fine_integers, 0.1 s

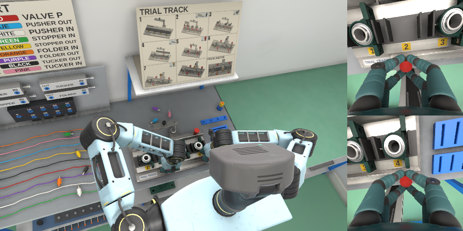R 312 -187 67, 7 0 -100, -12 -99 -1, 1, tips 19 -8 132, 19 9 132, -19 11 132, -19 -6 131. L 311 13 65, 7 0 -100, -13 -99 -1, 2, tips 19 10 131, 19 -7 132, -19 -6 131, -19 9 132. Base. Camera -2 256 1107, 46 -29 -84, -30 -94 15
31172,-18676,6746,-31315,1875,-1068,84,1862,-823,13175,1857,881,13166,-1857,1052,13177,-1857,-604,13115,31094,1305,6490,-31261,2076,-1088,159,1857,1031,13128,1857,-748,13160,-1857,-649,13127,-1857,872,13186,0,0,0

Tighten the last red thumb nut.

31122,-18669,6667,-30073,8452,-976,0,1862,434,12523,1857,-735,12261,-1857,-817,12225,-1857,890,12213,31142,1258,6492,-29946,8623,-1046,0,1859,-1001,11970,1857,2049,11201,-1857,2226,11123,-1857,-1984,11224,-1,12,2
